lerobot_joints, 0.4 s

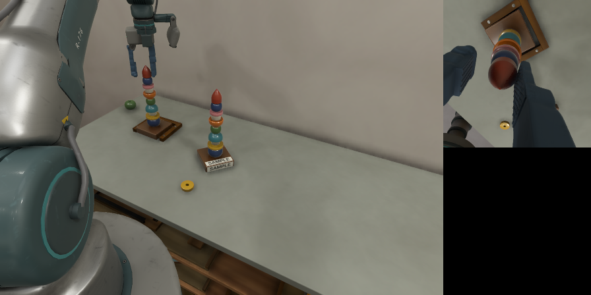R joints -28 55 55 0 70 167, 670 344 1021, 1 0 -100, 66 -75 1, 47. Torso joints 232. Base. Camera -17 -240 1352, 73 32 -60, 42 -90 4
{"j1.pos": -28.5, "j2.pos": 54.7, "j3.pos": 54.7, "j4.pos": -0.4, "j5.pos": 70.2, "j6.pos": 167.0, "grip.pos": 52, "t1.pos": 231.6, "forward.pos": 0.0, "left.pos": 0.0, "turn_left.pos": 0.0}

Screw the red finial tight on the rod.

{"j1.pos": -28.1, "j2.pos": 55.4, "j3.pos": 53.4, "j4.pos": -0.3, "j5.pos": 70.9, "j6.pos": 162.9, "grip.pos": 52, "t1.pos": 231.6, "forward.pos": 0.0, "left.pos": 0.0, "turn_left.pos": 0.0}
